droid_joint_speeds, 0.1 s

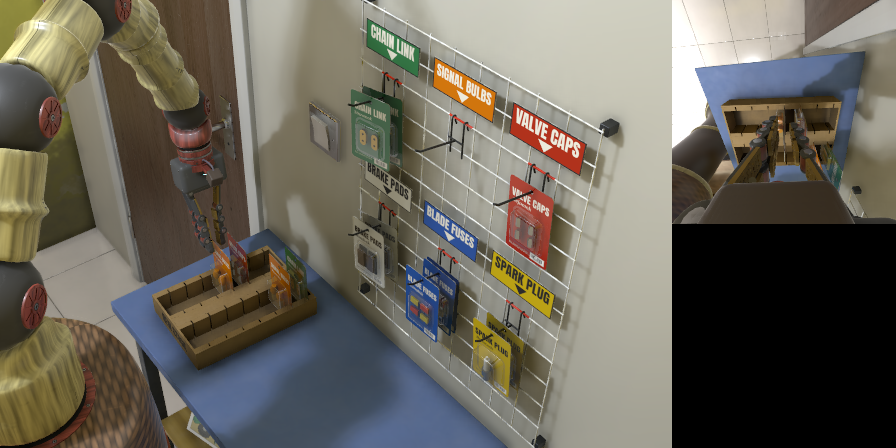R joints -54 36 33 77 -11 41 -39, 407 458 136, 3 -17 -98, 98 20 -1, 17. Torso joints 406. Base. Camera 133 -851 1249, 29 71 -64, 92 -39 -1

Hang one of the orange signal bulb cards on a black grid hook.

[0.00, 0.01, 0.00, -0.01, 0.00, 0.00, 0.00, 0.87, 0.000, 0.000, 0.000, 0.00]
